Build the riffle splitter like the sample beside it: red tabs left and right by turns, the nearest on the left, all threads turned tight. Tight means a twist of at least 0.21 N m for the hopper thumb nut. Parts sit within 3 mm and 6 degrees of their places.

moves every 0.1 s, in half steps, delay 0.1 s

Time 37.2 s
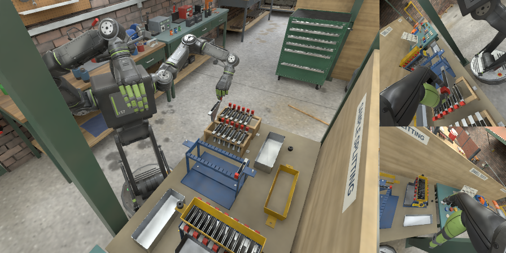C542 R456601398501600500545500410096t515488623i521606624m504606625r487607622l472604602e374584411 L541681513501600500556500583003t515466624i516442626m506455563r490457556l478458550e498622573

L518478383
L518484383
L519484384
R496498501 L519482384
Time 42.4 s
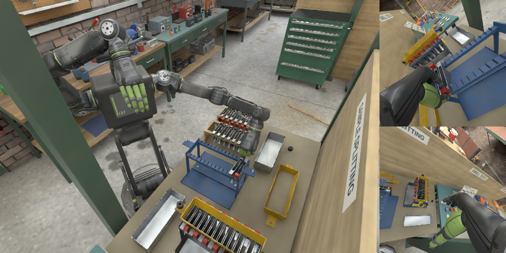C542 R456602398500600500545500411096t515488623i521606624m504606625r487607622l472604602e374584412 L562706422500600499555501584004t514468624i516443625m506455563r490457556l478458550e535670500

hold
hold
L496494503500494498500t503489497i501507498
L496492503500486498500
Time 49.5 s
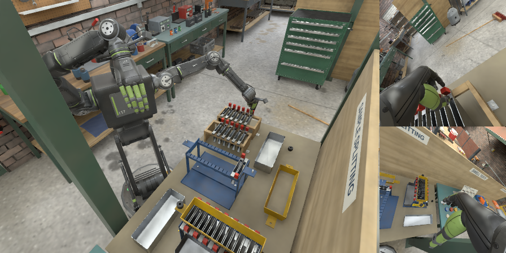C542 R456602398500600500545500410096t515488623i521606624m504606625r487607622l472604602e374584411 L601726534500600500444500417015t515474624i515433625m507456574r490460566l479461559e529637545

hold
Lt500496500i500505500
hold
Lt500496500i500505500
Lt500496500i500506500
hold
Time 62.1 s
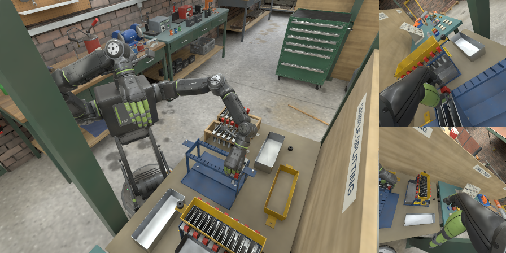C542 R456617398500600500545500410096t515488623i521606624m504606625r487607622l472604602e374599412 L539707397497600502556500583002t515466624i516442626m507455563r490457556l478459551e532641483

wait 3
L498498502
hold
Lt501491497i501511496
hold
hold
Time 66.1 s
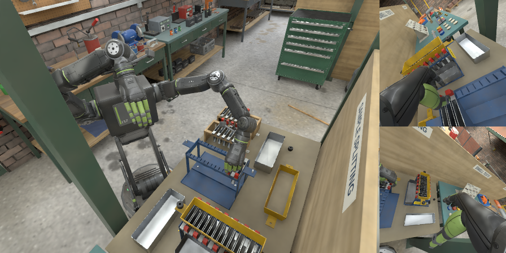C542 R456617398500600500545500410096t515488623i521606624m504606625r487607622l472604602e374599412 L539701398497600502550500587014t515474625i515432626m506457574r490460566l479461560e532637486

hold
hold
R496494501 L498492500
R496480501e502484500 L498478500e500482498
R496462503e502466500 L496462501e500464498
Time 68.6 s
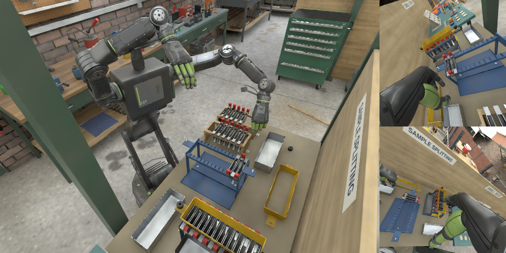C542 R495601432500600500562500421096t515488623i521606624m504606625r487607622l472604602e409584427 L576685448496600500531501595014t515474625i515432626m506457574r490460566l479461560e549622531

B505483514
B510468528
B514457541
R496498503 B516452547
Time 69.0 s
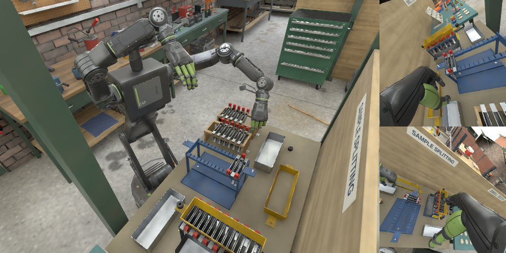C542 R494602428500600501565500424096t515488623i521606624m504606625r487607622l472604602e410584420 L574685449496600501527500596014t515474625i515432626m506457574r490460566l479461560e545621531

B516453547
B514460540
B510472528
B505487513
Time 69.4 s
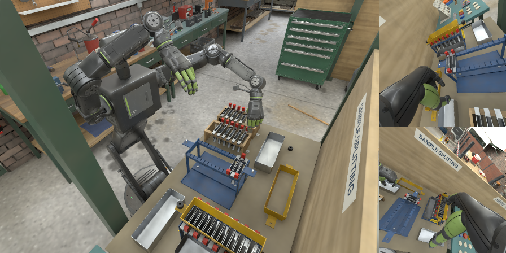C542 R493602419501600501575500434096t515488623i521606624m504606625r487607622l472604602e413584402 L570685451497600501513500599014t515474625i515432626m506457574r490460566l479461560e530622530

hold
hold
hold
hold
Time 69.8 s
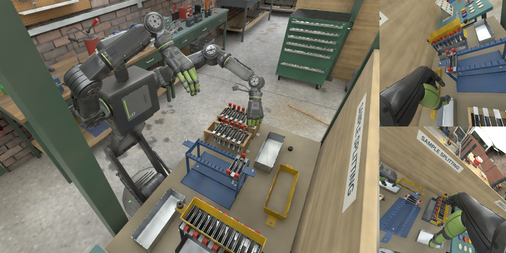C542 R494602419500600500577500436096t515488623i521606624m504606625r487607622l472604602e414583399 L571685452496600500511500599014t515474625i515432626m506457574r490460566l479461560e528622530

hold
hold
hold
hold
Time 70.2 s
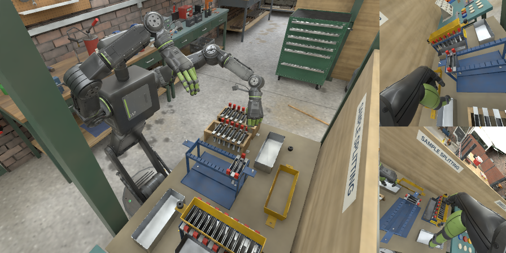C542 R494602418500600501577500436096t515488623i521606624m504606625r487607622l472604602e413584398 L570685452496600501511500599014t515474625i515432626m506457574r490460566l479461560e528622529

hold
R496498503
hold
L498492502502500498500
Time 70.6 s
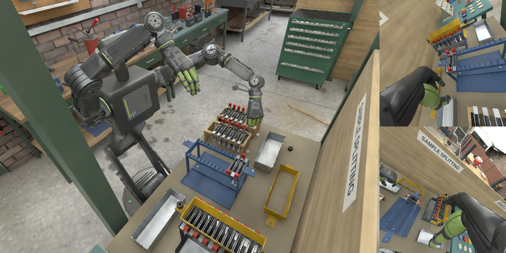C542 R494602419500600500577500436096t515488623i521606624m504606625r487607622l472604602e413584399 L571685452496600500511500599014t515474625i515432626m506457574r490460566l479461560e528622530

L502488512
R496498499 L506486521501500496500
L510482531503498493500
L512476541505498493500e491480516
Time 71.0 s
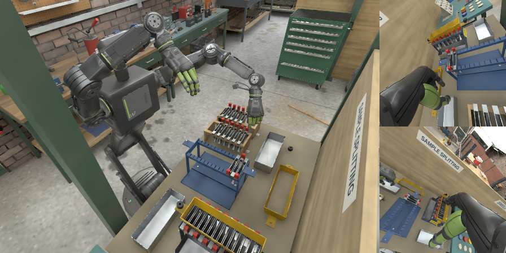C542 R494602418500600501577500436096t515488623i521606624m504606625r487607622l472604602e413584398 L572683454498600501511499599014t515474625i515432626m506457574r490460566l479461560e527621531

L513472546505498493500e489476516
L514468552506498491500e486478523
L516466562506496491500e485478529
L515464570506496491500e482478534
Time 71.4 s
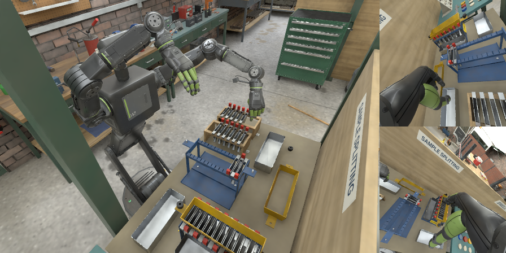C542 R494602418500600501577500436096t515488623i521606624m504606625r487607622l472604602e413584398 L576678465504600505509495599014t515474625i515432626m506457574r490460566l479461560e525616537

L512464575507496493500e480480536
L510466584507494493500e478482543
L509468588507494493500e474482546
L503472591507494495500e472486546
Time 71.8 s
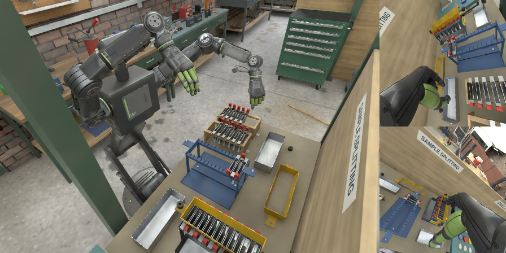C542 R494602418500600501577500436096t515488623i521606624m504606625r487607622l472604602e413584398 L580671482510599509504490599014t515474625i515432626m506457574r490460566l479461560e520611546

L497474592505494495500e472490548
L491480593506496497500e469496551
L487486592504496499500e469502553
L482494589e469508553
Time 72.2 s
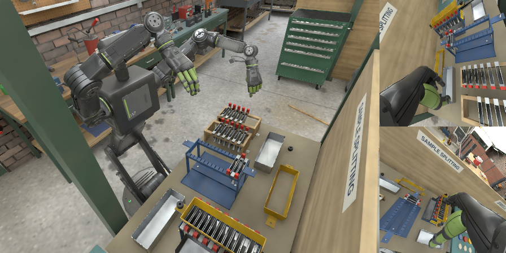C542 R494602418500600501577500436096t515488623i521606624m504606625r487607622l472604602e413584398 L580666503513598514500486599014t515474625i515432626m506457574r490460566l479461560e513609558

L477502584502498502500e471514550
L472510577501498504500e470520548
L468516567499500504500e474524546
L466524557499504506500
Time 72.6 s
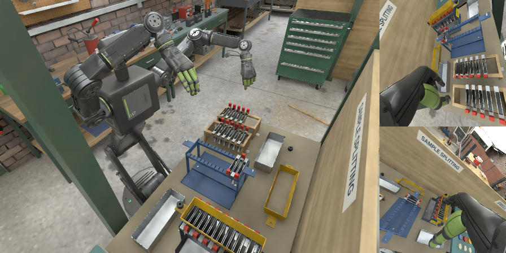C542 R494602418500600501577500436096t515488623i521606624m504606625r487607622l472604602e413584398 L576667521512598514498486599014t515474625i515432626m506457574r490460566l479461560e505612570

L464530547497506507500
L464534535496506509500
L462536524496510509500e489542529
L462536513495512507500e493548526
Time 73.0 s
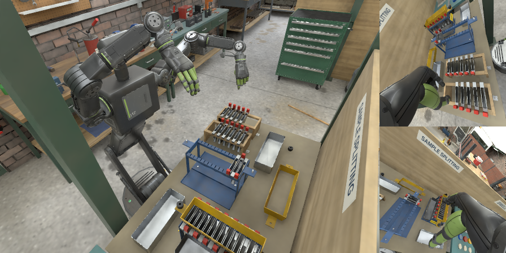C542 R494602419500600501577500436096t515488623i521606624m504606625r487607622l472604602e413584398 L569674532507599511502489599014t515474625i515432626m506457574r490460566l479461560e500619579

L464538503495514507500e497546519
L464536495495516507500e501546514
L467534486495518507500e504546509
L470530479493518507500e507544505
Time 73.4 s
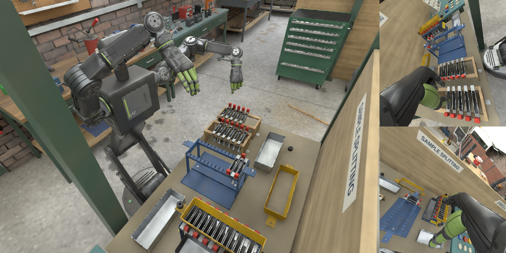C542 R494602418500600501577500436096t515488623i521606624m504606625r487607622l472604602e413584398 L561683533503600506513493599014t515474625i515432626m506457574r490460566l479461560e499629584

L471526475495520505500e510540500
L472522473496520503500e510534498
L472520473496520503500e513532495
L476514472496520503500e515530493
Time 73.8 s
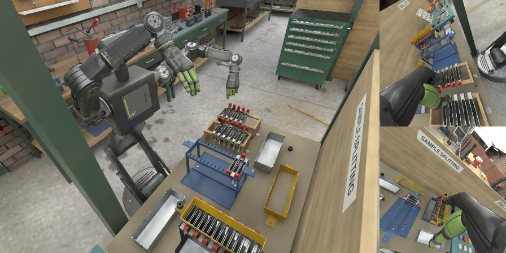C542 R494602418500600501577500436096t515488623i521606624m504606625r487607622l472604602e413584398 L555689528500600502528498596014t515474625i515432626m506457574r490460566l479461560e500638584

L478510470498520502500e515524491
L480508471498518500500e515518491
L483506475498518498500e513514492
L483504477500516498500e513514492
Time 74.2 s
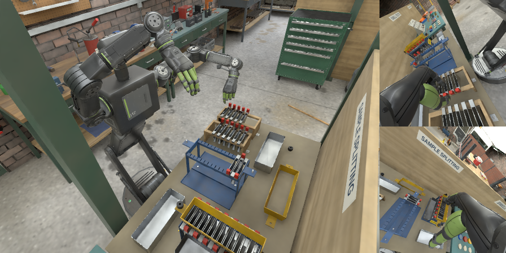C542 R494602418500600501577500436096t515488623i521606624m504606625r487607622l472604602e413584398 L551693522499600500542500591014t515474625i515432626m506457574r490460566l479461560e503643582

L486502480500514500500
L489500484500512500500
L491498485500510498500
L492498487500508500500
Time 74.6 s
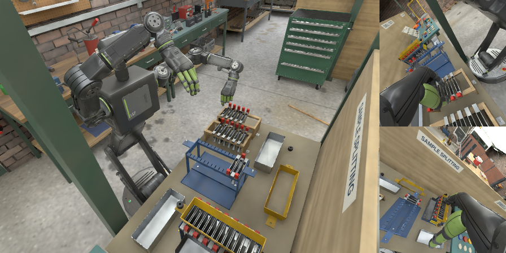C542 R494602418500600501577500436096t515488623i521606624m504606625r487607622l472604602e413584398 L549694517499600500552500586014t515474625i515432626m506457574r490460566l479461560e506645580

L493498493500504500500
L495498497
L496498499
L496498499500502500500
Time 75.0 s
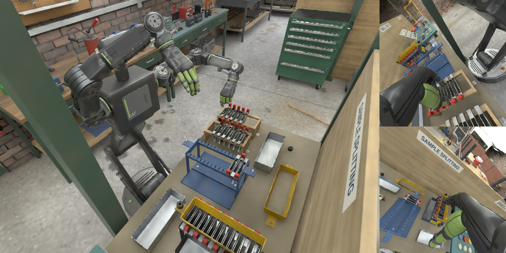C542 R494602418500600501577500436096t515488623i521606624m504606625r487607622l472604602e413584398 L548694515500600500555500584014t515474625i515432626m506457574r490460566l479461560e506646580

hold
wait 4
L496496499
hold
hold
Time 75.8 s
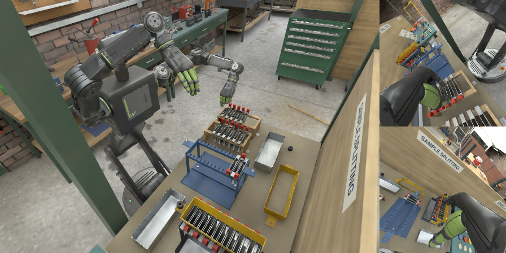C542 R494602418500600501577500436096t515488623i521606624m504606625r487607622l472604602e413584398 L547694515500600500556500583014t515474625i515432626m506457574r490460566l479461560e507646579

hold
L498520498
L498544498500500498500
L498564500
L498574500
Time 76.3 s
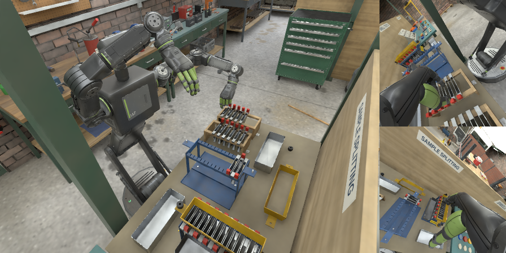C542 R494602418500600501577500436096t515488623i521606624m504606625r487607622l472604602e413584398 L548699515500600500556500583014t515474625i515432626m506457574r490460566l479461560e507646579

L498574498
L498564498
L498546500
L496530501
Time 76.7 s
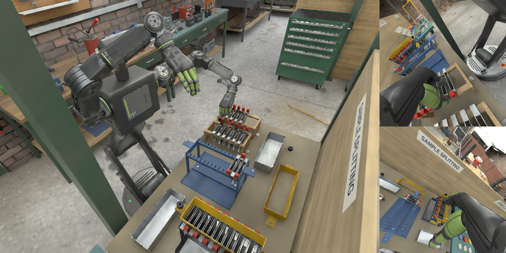C542 R494602418500600501577500436096t515488623i521606624m504606625r487607622l472604602e413584398 L548715515500600500556500583014t515474625i515432626m506457574r490460566l479461560e508649578

L496516501
L496508501
L498502498
hold
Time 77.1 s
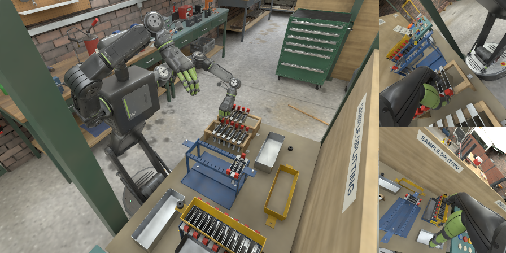C542 R494602418500600501577500436096t515488623i521606624m504606625r487607622l472604602e413584398 L548720515500600500556500583014t515474625i515432626m506457574r490460566l479461560e509650577

hold
hold
L498510500
L496524501
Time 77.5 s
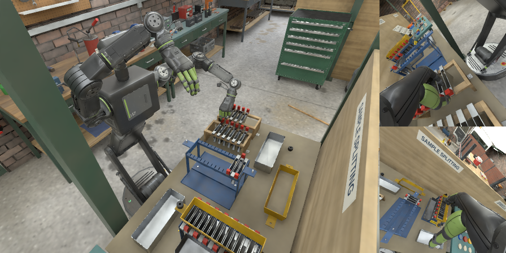C542 R494602418500600501577500436096t515488623i521606624m504606625r487607622l472604602e413584398 L548720515500600500556500583014t515474625i515432626m506457574r490460566l479461560e509650577

L496524499498500498500
L496516499
L496510499
L496504499
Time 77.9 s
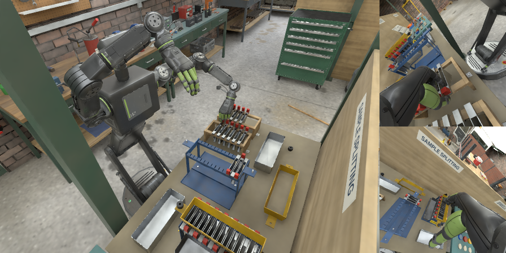C542 R494602418500600501577500436096t515488623i521606624m504606625r487607622l472604602e413584398 L548726515501600499556500583014t515474625i515432626m506457574r490460566l479461560e509652577

hold
L498498500
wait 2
Lt500493500i500505500
hold
Li500506500
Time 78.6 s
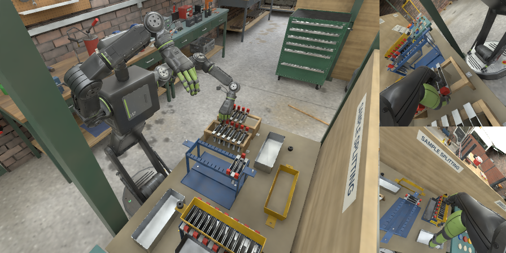C542 R494602418500600501577500436096t515488623i521606624m504606625r487607622l472604602e413584398 L548726515501600499556500583013t515473625i515433626m506457574r490460566l479461560e510652576

Lt499494500i500506500
Lt500494499i501506500
Lt500494499i501506500
Li501504498
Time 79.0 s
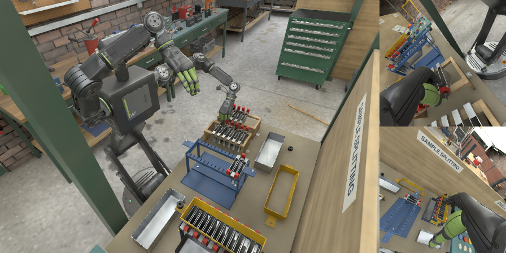C542 R494602418500600501577500436096t515488623i521606624m504606625r487607622l472604602e413584398 L548726515501600499556500583003t515466625i515439626m506456574r490460566l479461560e510652576

Lt501492497i501508497m500500498r500500498l500499498
Lt501488496i501511496m500500497r500500497l501500497
Lt501489496
Lm500500497r500500497l501500497
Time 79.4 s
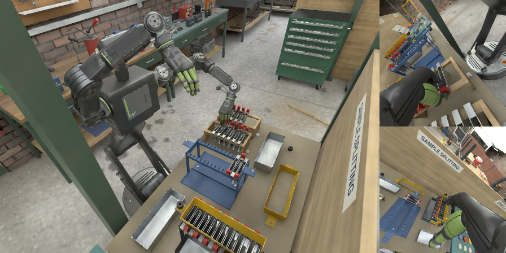C542 R494602418500600501577500436096t515488623i521606624m504606625r487607622l472604602e413584398 L548726515501600499556500583001t515464625i516440626m506456572r490460565l479461558e510652576

Lm500500497r500500497
Lm500500497l500500497
L498494498m500500497r500500497l500500498
L498472498
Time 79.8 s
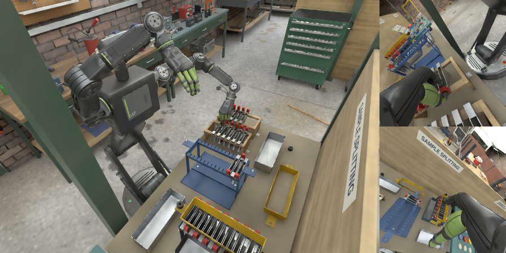C542 R494602418500600501577500436096t515488623i521606624m504606625r487607622l472604602e413584398 L548726515501600499556500583001t515465624i516440626m506456569r490460561l479461555e510652576

L496444501m500500497r500499497l500499498
L496416501
L498398500
L498384498i502512496m500500497r499499498l500499499
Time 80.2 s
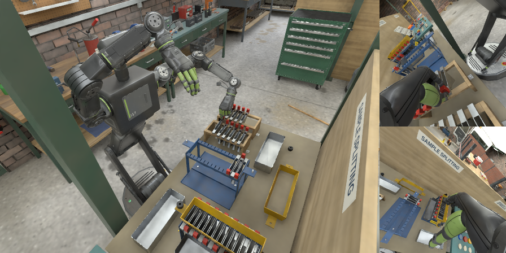C542 R494602418500600501577500436096t515488623i521606624m504606625r487607622l472604602e413584398 L548716515501600499556500583001t515464624i515439626m507456566r491459558l479460553e508649578

L497380496
L498380488
L499388472m500499499r500499499l500499499
L498412437
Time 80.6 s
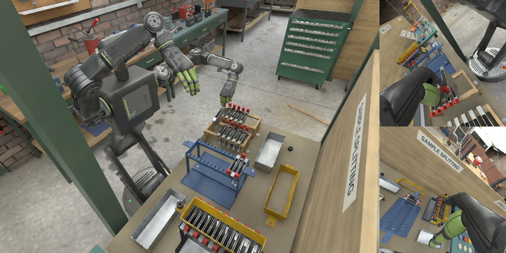C542 R494602418500600501577500436096t515488623i521606624m504606625r487607622l472604602e413584398 L548690514502600499556500583001t515464624i515440626m507456563r490458557l478459552e507646579

L501440406e557530436
L501462388e562528419
L500474382e559522412
L498480382500500500500e552518407
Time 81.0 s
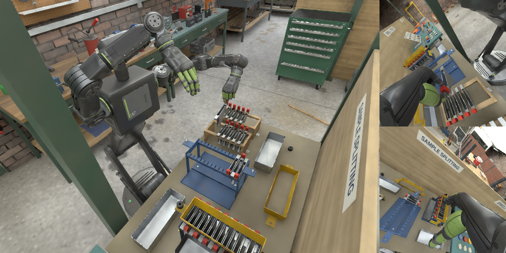C542 R494602418500600501577500436096t515488623i521606624m504606625r487607622l472604602e413584398 L548676496501600499556500583001t515464624i515440626m507455563r490458556l478458551e518652566

L498480382500500500500e545508404
L498480382
L500482382
L500480382t502491498r500499500
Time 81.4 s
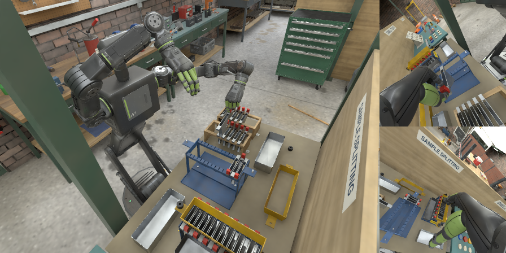C542 R494602418500600501577500436096t515488623i521606624m504606625r487607622l472604602e413584399 L549672470500600500556500583001t515464624i515440626m507455563r490458556l478458551e528654545

L500480382
L500484382
L499494388
L501532410
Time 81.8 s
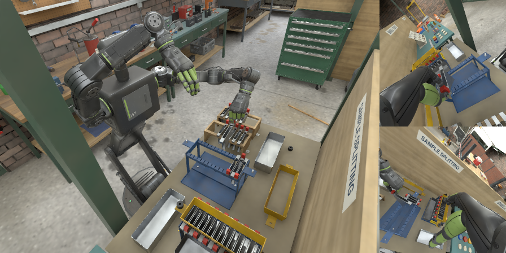C542 R494602418500600501577500436096t515488623i521606624m504606625r487607622l472604602e413584399 L550669443500600500556500583001t515464624i516440626m507455563r490457556l478458551e532651520

L503570438
L502588469e495536483
L502584491e496536503
L502566502e498530502
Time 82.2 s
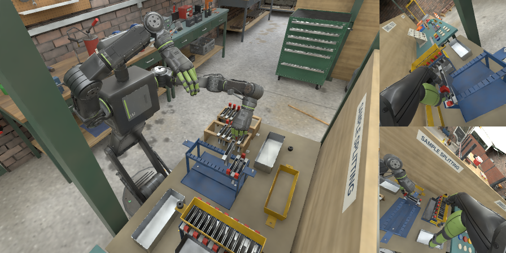C542 R494602418500600501577500436096t515488623i521606624m504606625r487607622l472604602e413584399 L551681428500600500556500583002t516464625i516440626m507455563r490457556l478458551e531655508

L500544502500500500500
L498524500
L496512499
hold
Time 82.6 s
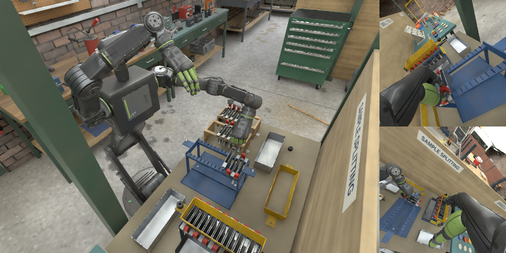C542 R494602419500600501577500436096t515488623i521606624m504606625r487607622l472604602e413584399 L552693428500600500556500583002t516464625i516440626m507455563r490457556l478458551e530660509

hold
hold
hold
hold
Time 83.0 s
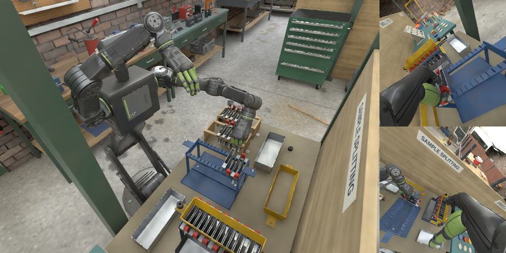C542 R494602418500600501577500436096t515488623i521606624m504606625r487607622l472604602e413584399 L552693428500600500556500583002t516464625i516440626m507455563r490457556l478458551e530660509

L504508499498502498500
L510518498498504498500
L506522499
L500520500
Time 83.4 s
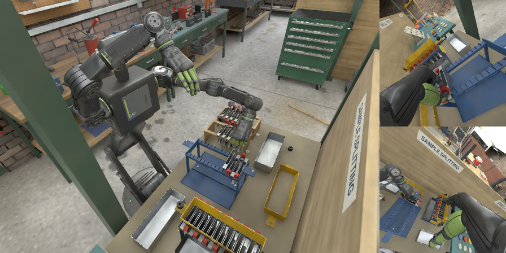C542 R494602418500600501577500436096t515488623i521606624m504606625r487607622l472604602e413584399 L553696428501600499557500582002t516464625i516440626m507455563r490457556l478458551e530661508

L496510501
hold
L496496501
hold
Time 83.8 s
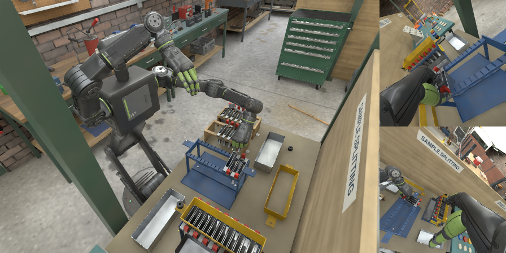C542 R494602418500600501577500436096t515488623i521606624m504606625r487607622l472604602e413584399 L553699428501600499557500582002t516464625i516440626m507455563r490457556l478458551e530662508

Lt500491497i502512496
hold
hold
hold
